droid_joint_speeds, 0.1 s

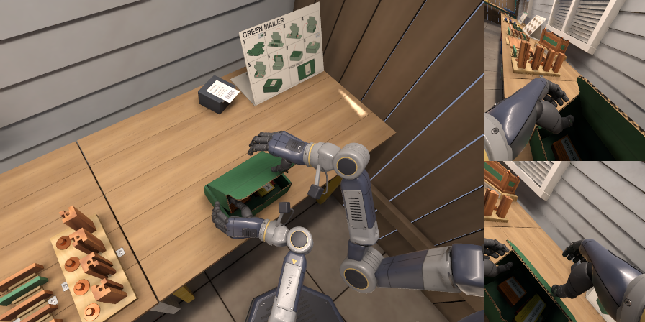R joints -46 37 32 103 7 -78 -26, 539 44 249, 33 26 -91, 71 56 42, 67, tips 15 6 124, 21 88 125, 4 88 126, -12 88 121, -28 90 109. L joints 24 4 -63 99 -69 -87 146, 498 172 137, 90 8 -43, 3 -99 -12, 31, tips 15 -24 124, 21 -70 126, 4 -70 125, -13 -70 122, -28 -72 110. Torso joints 622. Base. Camera 228 298 896, 44 -26 -86, -40 -91 7

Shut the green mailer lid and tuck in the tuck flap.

[0.00, 0.00, 0.00, 0.01, 0.00, 0.00, 0.00, 0.27, 0.000, 0.000, 0.000, 0.000, 0.000, 0.000, 0.000, 0.000, 0.000, 0.000, 0.000, 0.000, 0.000, 0.000, 0.000, 0.08, -0.28, 0.02, 0.24, -0.22, 0.09, -0.15, 0.61, 0.000, 0.032, -0.005, 0.000, -0.025, -0.005, 0.000, -0.030, 0.000, 0.000, -0.024, 0.000, 0.000, -0.024, 0.000, 0.000, 0.000, 0.000, 0.00]
